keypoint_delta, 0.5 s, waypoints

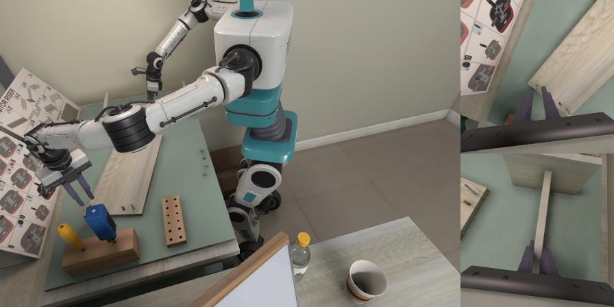R -442 735 1110, -33 94 -9, -27 0 96, 16. L -498 673 511, 0 100 0, 65 0 76, 24. Base. Camera 1534, -3 69 72, 100 4 0

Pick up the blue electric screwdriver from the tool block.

R500500500496500515504500484 L500497500500500500499500500 B500500500
